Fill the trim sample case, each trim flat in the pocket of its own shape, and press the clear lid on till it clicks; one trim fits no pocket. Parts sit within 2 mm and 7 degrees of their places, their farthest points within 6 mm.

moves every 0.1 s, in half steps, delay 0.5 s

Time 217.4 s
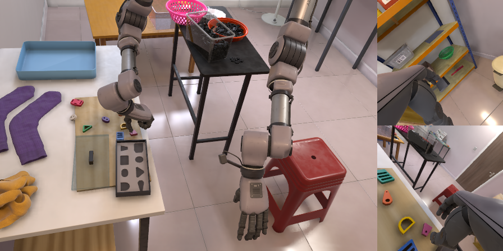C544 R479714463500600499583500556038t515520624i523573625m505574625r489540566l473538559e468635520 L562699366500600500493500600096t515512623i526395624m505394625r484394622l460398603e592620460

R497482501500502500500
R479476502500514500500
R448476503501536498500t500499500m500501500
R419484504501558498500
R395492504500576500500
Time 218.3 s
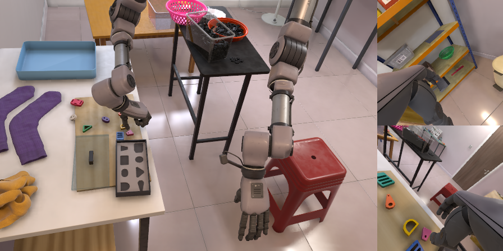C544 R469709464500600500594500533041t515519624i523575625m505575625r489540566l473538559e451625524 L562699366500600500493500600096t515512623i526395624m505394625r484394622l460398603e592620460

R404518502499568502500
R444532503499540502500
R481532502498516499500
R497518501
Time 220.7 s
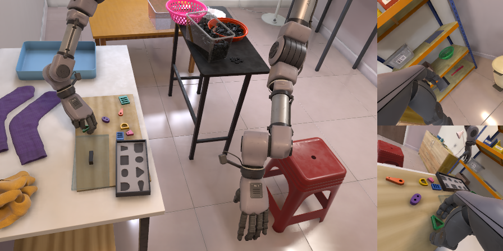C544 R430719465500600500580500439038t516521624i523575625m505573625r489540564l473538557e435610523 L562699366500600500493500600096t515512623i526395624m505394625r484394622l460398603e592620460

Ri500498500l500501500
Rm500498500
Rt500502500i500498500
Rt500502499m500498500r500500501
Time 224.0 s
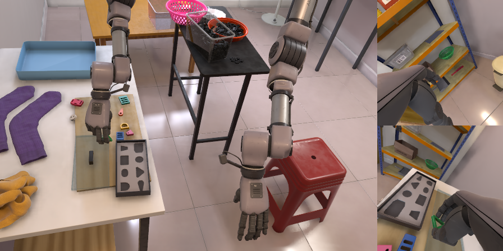C544 R458709441509600502477504403023t515529624i522567625m505566625r489541561l473539556e468631537 L561699366500600500493500600096t515512623i526395624m505394625r484394622l460398603e592620460

R549520456512554499500
R527522479507530499500
R510510493503510499500
hold
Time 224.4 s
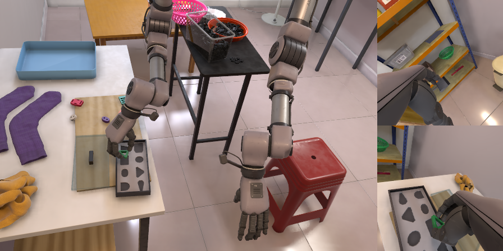C544 R476709424515599502415514449023t515529624i522567625m505566625r489541561l473539556e501643512 L562699366500600500493500600096t515512623i526395624m505394625r484394622l460398603e592620461

Rt500504499i500499500m500497499
R500500500
R500504500
R500510500
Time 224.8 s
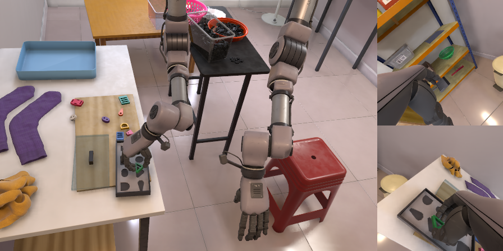C544 R486712416517599503403517483023t515529624i522567625m505566625r489541561l473539556e509643499 L562699366500600500493500600096t515512623i526395624m505394625r484394622l460398603e592620461

R500512500500498500500
R500514500
R500510500
hold
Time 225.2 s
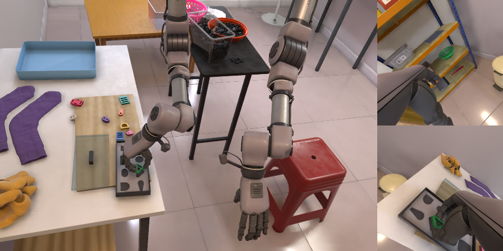C544 R486713416517598503403517483023t515529624i522567625m505566625r489541561l473539556e509643499 L562699366500600500493500600096t515512623i526395624m505394625r484394622l460398603e592620460

hold
hold
Rt500502500m500498499
Rt500501500i500499500m500499500
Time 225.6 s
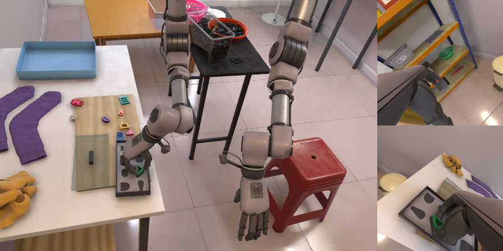C544 R486715416517598503403517482023t515529624i522567625m505566625r489541561l473539556e508643498 L562699366500600500493500600096t515512623i526395624m505394625r484394622l460398603e592620460

Rt500499500i500501500m500501500
hold
Rt500499500i500502500m500502500
Rt500499500
Rt500498500m500502500r500500502l500500501
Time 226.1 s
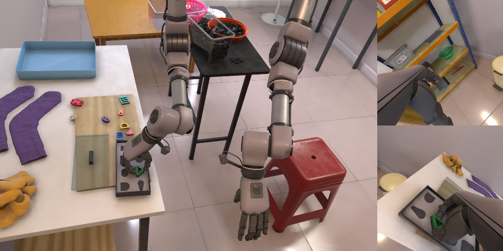C544 R486715416517598503403517482023t515528624i522567625m505566625r489541561l473539556e508643498 L562699366500600500493500600096t515512623i526395624m505394625r484394622l460398603e592620460

Rt500498500r500499503l500499502
Rr500499504l500499503
hold
Rt500499500
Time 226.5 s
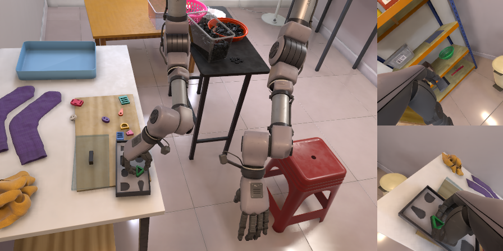C544 R486715416517598503403517482025t515527624i522568625m505568625r489541561l473539556e508643498 L562699366500600500493500600096t515512623i526395624m505394625r484394622l460398603e592620460

R500498500t500497500i500502500m500502500
R500488500t500495500i500504500m500504500
R497478507l500500501
R485472528500500504500
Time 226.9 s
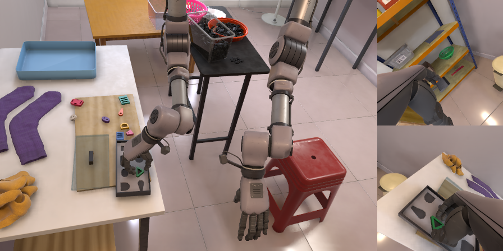C544 R486715416517598503403517482028t515526624i522569625m505569625r489540565l473538558e508643498 L562699366500600500493500600096t515512623i526395624m505394625r484394622l460398603e592620460

R471474553499502506500r500500501
R460484578500502509500
R450494594499502513500
R446500598499502513500
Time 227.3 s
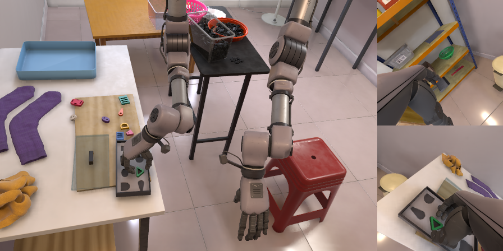C544 R485712417517599503403517482036t515521624i523572625m505573625r489540565l473538559e508643500 L562699366500600500493500600096t515512623i526395624m505394625r484394622l460398603e592620460

R446502598497504512500
R447506597497504512500
R454514585499502511500
R470528556500500509500
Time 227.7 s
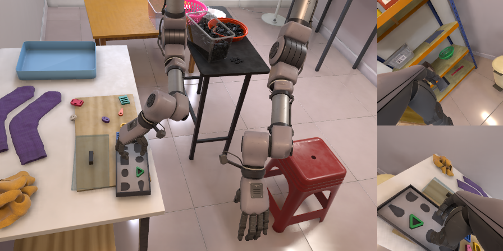C544 R475709435509600502402509484037t515521624i523573625m505573625r489540566l473538560e505643516 L562699366500600500493500600096t515512623i526395624m505394625r484394622l460398603e592620460

R486534525
R497520505
R500506500
hold
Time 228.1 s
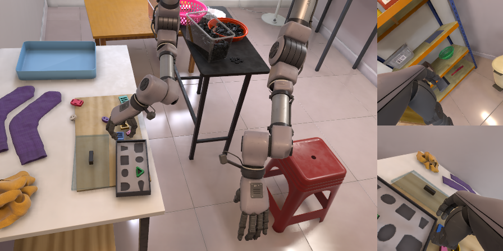C544 R465710453502600500401502485037t515521624i523573625m505573625r489540566l473538560e497639535 L562699366500600500493500600096t515512623i526395624m505394625r484394622l460398603e592620460

hold
hold
R500502500
R500508500500502500500
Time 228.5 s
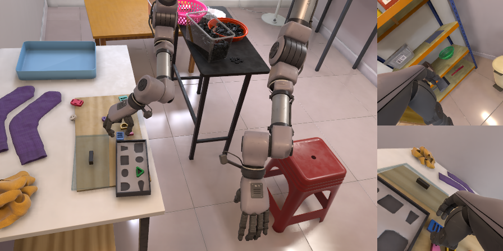C544 R463715456500600500401500485037t515521624i523573625m505573625r489540566l473538560e496638536 L562699366500600500493500600096t515512623i526395624m505394625r484394622l460398603e592620460

R500516500
R500520500
R500520500
R500512500
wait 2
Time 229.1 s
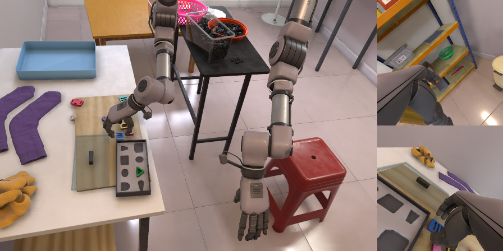C544 R464717456500600500401500486037t515521624i523573625m505573625r489540566l473538560e496639535 L562699366500600500493500600096t515512623i526395624m505394625r484394622l460398603e592620460

Rt500503500i500497500m500496500
Rt500505500i500496500m500495500
Ri500496500m500495500
Rt500504500i500496500m500495500
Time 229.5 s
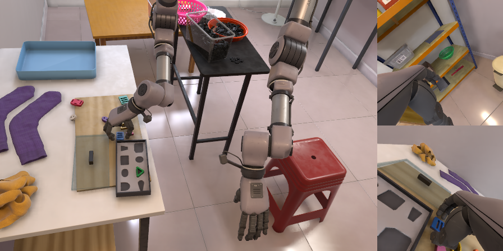C544 R464719456500600500401500486037t515521624i523573625m505573625r489540566l473538560e496639534 L562699366500600500493500600096t515512623i526395624m505394625r484394622l460398603e592620460

Rt500504500i500496500m500495500
Ri500496500m500495500
Rt500499500i500496500m500499500
Rt500502500i500499500m500499499
Rt500505499m500498499r500500498l500500499
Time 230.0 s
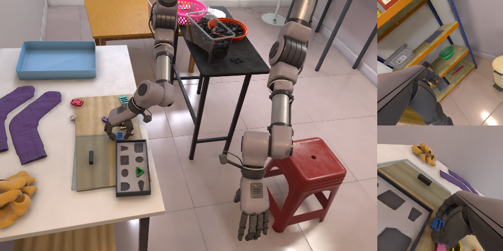C544 R464719456500600500401500486027t515525624i522568625m505567625r489540566l473538560e496639534 L562699366500600500493500600096t515512623i526395624m505394625r484394622l460398603e592620460

Rr500500497l500500498
Rl500500497
Ri500498499m500497499r500501498
hold
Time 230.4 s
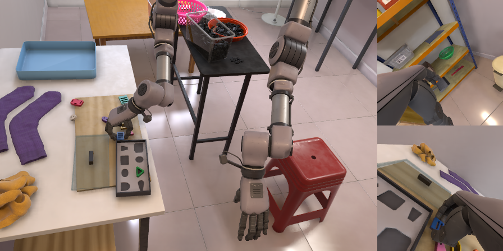C544 R463719456500600500401500486025t515525625i522565625m505565625r489540566l473538560e496639534 L562699366500600500493500600096t515512623i526395624m505394625r484394622l460398603e592620460

hold
R500490500
R501476498
R504460486499500502500
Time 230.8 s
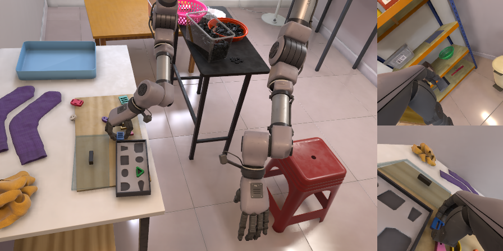C544 R464719456500600500401500486025t515526624i522566625m505565625r489540563l473538557e496639534 L562699366500600500493500600096t515512623i526395624m505394625r484394622l460398603e592620460

R509450467497500505500
R519462434498498510500
R529482408500498515500
R532496396498498519500
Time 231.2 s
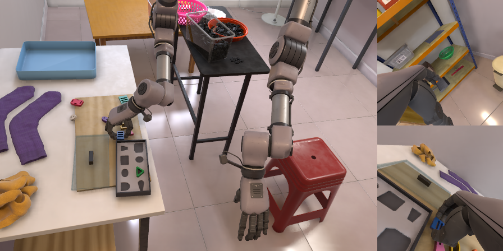C544 R464716456500600500401500486024t515526624i522565625m505565625r489541563l473538557e496639535 L562699366500600500493500600096t515512623i526395624m505394625r484394622l460398603e592620460

R532502402496498518500
R523512431497498512500
R511520461499498506500
R505516485
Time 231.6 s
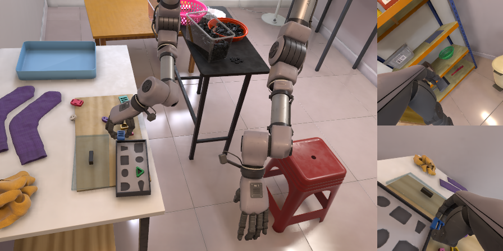C544 R467709443493600499401493485024t515526624i522565625m505565625r489541563l473538557e502641526 L562699366500600500493500600096t515512623i526395624m505394625r484394622l460398603e592620461

hold
R500500500
hold
hold
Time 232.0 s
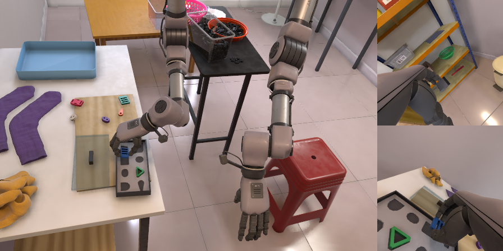C544 R472712426483598498403482484024t515526624i522565625m505565625r489541563l473538557e508643510 L562699366500600500493500600096t515512623i526395624m505394625r484394622l460398603e592620461

R499506502
R497512501
R498514499
R500512500
R502508501
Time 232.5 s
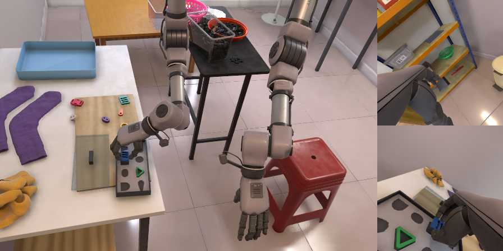C544 R472712426483598497403483484024t515526624i522565625m505565625r489541563l473538557e508643509 L562699366500600500493500600096t515512623i526395624m505394625r484394622l460398603e592620460

hold
hold
Rt501503499i500499500m500498499r500500499l500500499
Rt500501500m500499500l500500499
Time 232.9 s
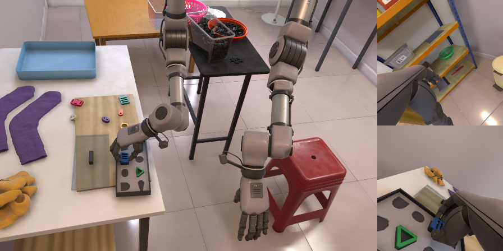C544 R472715426483598497403483484024t515526624i522565625m505565625r489541563l473538557e507643508 L562699366500600500493500600096t515512623i526395624m505394625r484394622l460398603e592620460

Rt500499500i500501500m500501500r500500501l500500501
Rr500500501l500500501
Rt500499500i500501500m500501500
Rt500499500i500502500m500502500
Ri500501500
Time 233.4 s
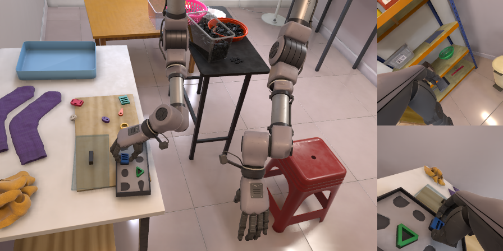C544 R472715426483598497403483484025t515525624i522566625m505565625r489541562l473538556e507643508 L562699366500600500493500600096t515512623i526395624m505394625r484394622l460398603e592620460

Rt500501500i500501500m500503500r500499502l500500501
Rt500501500i500501500l500500502
Rr500499502
Rl500500502
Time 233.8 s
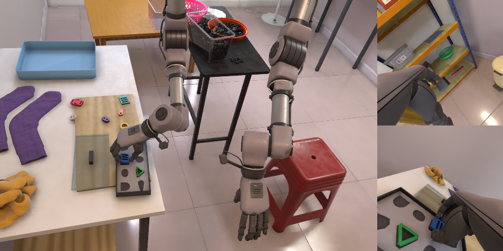C544 R472715426483598497403483484027t515524624i522567625m505566625r489541563l473538557e507643508 L562699366500600500493500600096t515512623i526395624m505394625r484394622l460398603e592620460

R498498499r500500501
R499488502
R498476508
R493472534499502497500
R485474566498506495500
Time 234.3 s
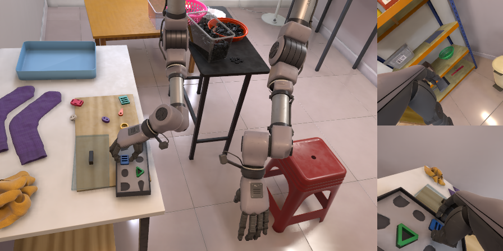C544 R472715426483598497403483484029t515525624i522568625m505569625r489540565l473538559e507643508 L562699366500600500493500600096t515512623i526395624m505394625r484394622l460398603e592620460

R480484596500510491500
R477494613502512492500
R475500616502512492500
R475500616500512491500
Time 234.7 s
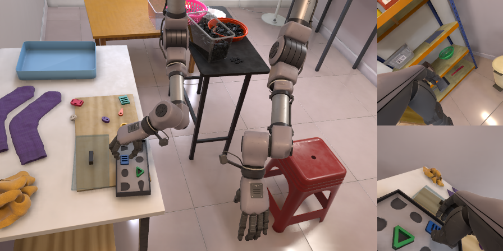C544 R471711429484599497403483484029t515525624i522569625m505569625r489540566l473538560e507643513 L562699366500600500493500600096t515512623i526395624m505394625r484394622l460398603e592620460

R476500619501512489500
R477502617502512490500
R476506614502512492500
R477512606502512492500
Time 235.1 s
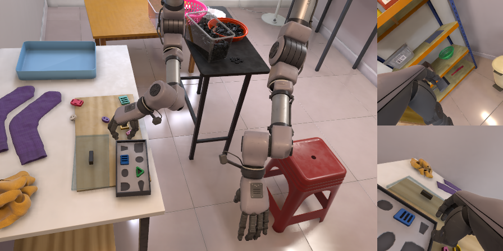C544 R466709456491600498401491494029t515525624i522569625m505569625r489540566l473538560e503639533 L562699366500600500493500600096t515512623i526395624m505394625r484394622l460398603e592620460

R484524572503508495500
R492534536502504496500
R499524511
hold
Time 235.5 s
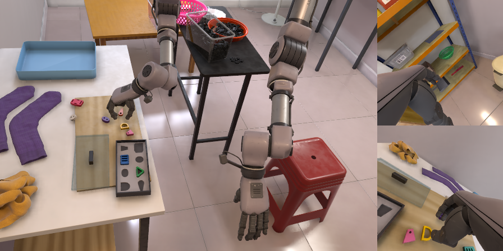C544 R462709478497600499400497501029t515525624i522569625m505569625r489540566l473538560e496630554 L562699366500600500493500600096t515512623i526395624m505394625r484394622l460398603e592620460

hold
hold
hold
hold
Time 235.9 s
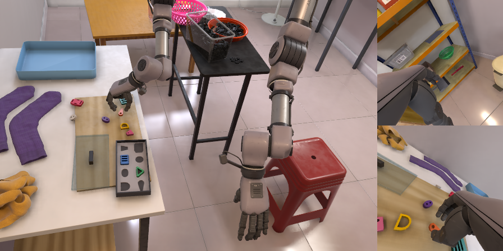C544 R460715489500600500400500505029t515525624i522569625m505569625r489540566l473538560e493626559 L562699366500600500493500600096t515512623i526395624m505394625r484394622l460398603e592620460

R498510499
R498518499
R500520500500502500500
R502520501
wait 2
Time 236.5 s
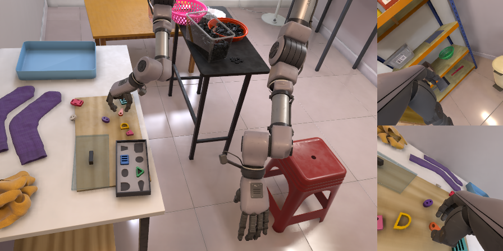C544 R460715489500600500400500505029t515525624i522569625m505569625r489540566l473538560e493626558 L562699366500600500493500600096t515512623i526395624m505394625r484394622l460398603e592620460

hold
Rt500502500i500499500m500498500
Rt500505500i500496500m500495500
Rt500505500m500495500
